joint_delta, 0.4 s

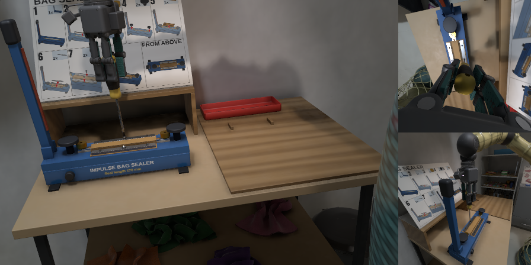R joints 127 18 53 82 -51 -76 21, 823 -35 239, -1 0 -100, 44 -90 0, 31. Torso joints 533. Base. Camera 80 422 435, 66 -64 -40, -72 -69 -7

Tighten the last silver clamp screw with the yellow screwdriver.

R549458405505582555968469 B500500500
